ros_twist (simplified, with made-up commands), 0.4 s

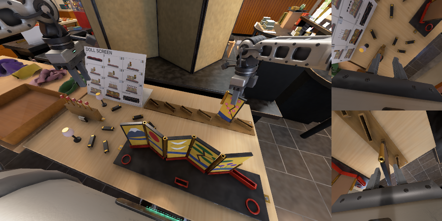R 559 -181 169, -11 -18 -98, 86 -50 0, 36. L 390 430 263, 0 0 -100, -94 -34 0, 34. Base. Head 16 48. Camera 116 22 505, 64 18 -74, 28 -96 0

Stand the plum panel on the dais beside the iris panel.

right_twist: {linear: {x: 0.000, y: 0.000, z: -0.002}, angular: {x: 0.00, y: 0.00, z: 0.00}}
right_gripper: {position: 0.000}
left_twist: {linear: {x: 0.000, y: 0.000, z: 0.000}, angular: {x: 0.00, y: 0.00, z: 0.00}}
left_gripper: {position: 0.034}
cmd_vel: {linear: {x: 0.000, y: 0.000}, angular: {z: 0.000}}
head: {pan: 0.00, tilt: 0.00}
